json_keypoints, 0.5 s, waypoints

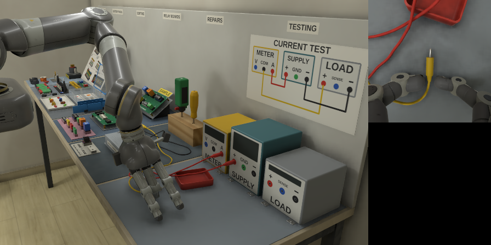R 396 -235 4, 18 -6 -98, -6 -100 5, 14, tips 0 -20 157, 30 125 157, 0 18 160, -30 124 157. Base. Camera 26 -950 509, 53 77 -35, 83 -56 0
{"arm": {"points": [374.3, -228.3, 121.8, 397.2, -218.0, 3.2, 395.3, -252.1, 4.8], "thumb": [0.0, -19.8, 156.9], "index": [30.3, 124.9, 156.7], "middle": [0.0, 17.7, 160.1], "ring": [-30.3, 124.4, 156.7]}, "base": [0.0, 0.0, 0.000]}

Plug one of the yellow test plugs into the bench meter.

{"arm": {"points": [374.6, -228.7, 120.0, 397.2, -225.6, 1.8, 396.0, -245.9, 2.8], "thumb": [0.0, -14.2, 158.2], "index": [30.3, 124.4, 157.0], "middle": [0.0, 8.8, 160.1], "ring": [-30.3, 124.0, 157.4]}, "base": [0.1, 0.0, 0.000]}
